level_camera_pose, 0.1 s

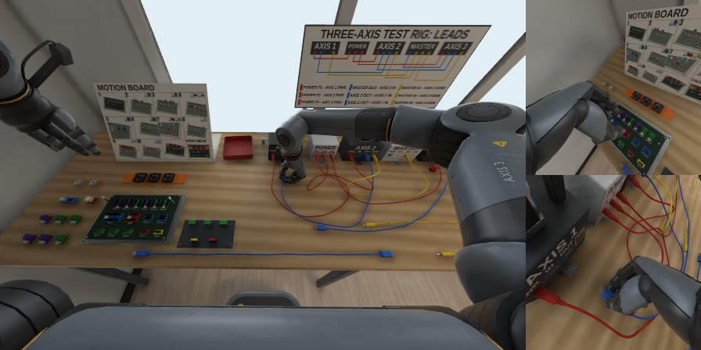R 86 537 418, -45 89 3, 89 45 -9, 9, tips 16 33 124, 25 59 124, 6 58 126, -14 43 56. L -398 275 299, 25 97 -2, 88 -23 -42, 20, tips 16 -28 124, 25 -65 124, 6 -65 124, -13 -41 66. Base. Camera 558, 0 78 62, 100 0 0
R521634354455589503589545491009t500500500i500500500m500500500r500500500 L400569325525597498588477458020t500500500i500500500m500500500r500500500 B500500500

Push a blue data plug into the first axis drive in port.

R522634354461592503592539491010t500499500i500502500m500502500 Li500499500m500499500
